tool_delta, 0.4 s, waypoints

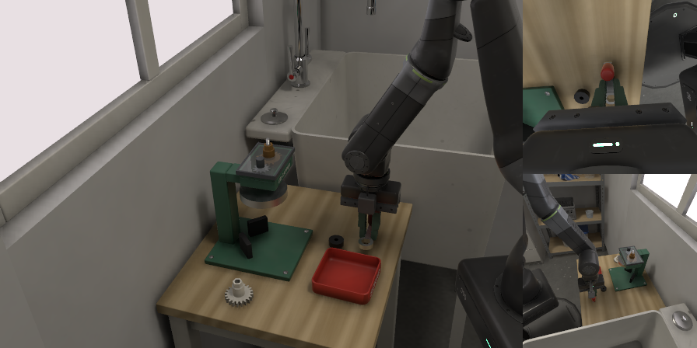R 173 733 929, -1 100 0, 93 1 -35, 13. Camera 761, -4 53 85, 100 7 0

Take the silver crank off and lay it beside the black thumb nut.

R500500507500500500487
